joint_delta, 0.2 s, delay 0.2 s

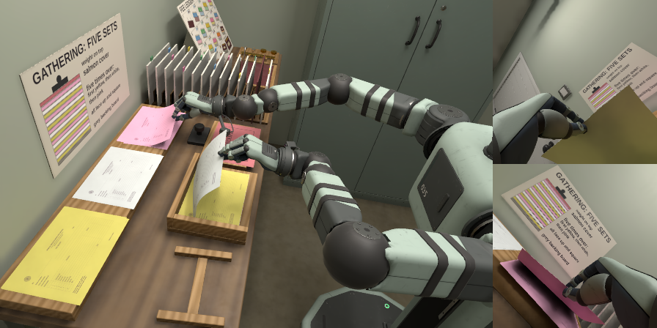R joints 88 38 84 70 2 30 -84, 779 -225 79, 70 2 -71, 71 2 70, 0, tips 13 34 105, 14 43 105, 5 37 58, -8 35 51. L joints 100 18 74 109 3 98 -63, 596 6 152, 87 1 -49, -48 -21 -85, 0, tips 12 -34 106, 14 -45 106, 5 -37 58, -8 -35 51. Torso joints 610. Base. Camera 513 591 610, 4 -78 -63, -98 -14 11

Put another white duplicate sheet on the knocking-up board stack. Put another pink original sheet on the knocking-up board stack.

Rt500506498i501496498m500500500r500500500 L462503440580491562549500t501491497i501507498m500500500r500500500 B500500500
